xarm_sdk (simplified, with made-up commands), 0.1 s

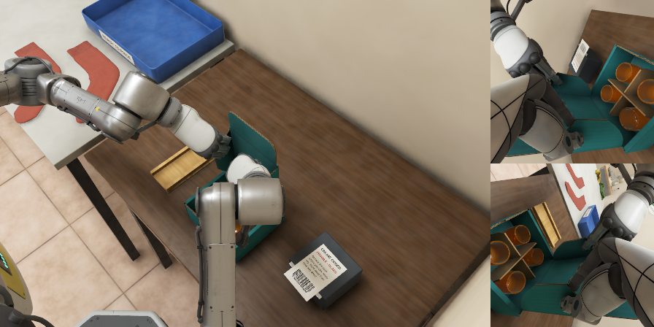R 591 -144 200, 56 2 -83, -3 100 0, 0, tips 16 37 133, 20 52 134, 7 49 67, -11 46 60. L 591 -14 199, 56 -1 -83, 2 100 0, 0, tips 17 -39 133, 18 -53 134, 7 -48 68, -11 -47 60. Base. Camera 255 -545 1022, 34 46 -82, 73 -68 -7
right.set_servo_cartesian([591.2, -144.0, 200.1, 179.8, 34.2, -178.6])
right.set_gripper_position(0)
right.move_thumb(16.5, 37.5, 133.4)
right.move_index(19.9, 52.0, 134.4)
right.move_middle(6.8, 48.6, 67.4)
right.move_ring(-10.8, 46.2, 60.0)
left.set_servo_cartesian([591.5, -13.8, 198.9, 179.9, 34.3, 178.6])
left.set_gripper_position(0)
left.move_thumb(16.7, -38.8, 132.9)
left.move_index(18.4, -53.5, 134.0)
left.move_middle(7.4, -48.1, 67.9)
left.move_ring(-10.8, -47.1, 60.0)
base.move(0.0, 0.0, 0.0)

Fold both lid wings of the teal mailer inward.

right.set_servo_cartesian([592.4, -140.0, 200.1, 179.9, 34.6, -182.5])
right.move_thumb(17.2, 51.9, 128.4)
right.move_index(20.9, 41.2, 129.6)
right.move_middle(6.8, 48.6, 67.3)
right.move_ring(-10.8, 45.8, 60.2)
left.set_servo_cartesian([593.1, -17.6, 200.0, 180.0, 34.7, 182.7])
left.move_thumb(16.6, -51.2, 128.8)
left.move_index(19.6, -44.5, 130.3)
left.move_middle(7.3, -48.2, 67.9)
left.move_ring(-10.8, -47.2, 60.0)
base.move(-0.1, 0.0, 0.0)
